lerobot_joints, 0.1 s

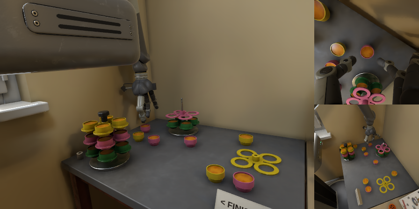R joints -31 60 1 86 -13 40 -4, 579 306 84, 0 -2 -100, 90 44 -1, 56, tips 0 -41 176, 30 121 160, 0 39 178, -30 124 157. Torso joints 924. Camera -59 -277 324, 76 61 -22, 61 -79 -8
{"j1.pos": -30.5, "j2.pos": 60.2, "j3.pos": 0.6, "j4.pos": 86.3, "j5.pos": -12.7, "j6.pos": 39.7, "j7.pos": -3.5, "grip.pos": 37, "thumb_x.pos": 0.0, "thumb_y.pos": -40.7, "thumb_z.pos": 175.5, "index_x.pos": 30.3, "index_y.pos": 121.3, "index_z.pos": 160.0, "middle_x.pos": 0.0, "middle_y.pos": 38.6, "middle_z.pos": 177.5, "ring_x.pos": -30.3, "ring_y.pos": 124.4, "ring_z.pos": 157.3, "t1.pos": 923.5}

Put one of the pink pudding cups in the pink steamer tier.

{"j1.pos": -30.7, "j2.pos": 62.1, "j3.pos": 0.9, "j4.pos": 85.6, "j5.pos": -11.7, "j6.pos": 37.8, "j7.pos": -2.3, "grip.pos": 37, "thumb_x.pos": 0.0, "thumb_y.pos": -40.6, "thumb_z.pos": 175.4, "index_x.pos": 30.3, "index_y.pos": 124.5, "index_z.pos": 156.8, "middle_x.pos": 0.0, "middle_y.pos": 38.8, "middle_z.pos": 177.5, "ring_x.pos": -30.3, "ring_y.pos": 124.9, "ring_z.pos": 157.3, "t1.pos": 923.7}
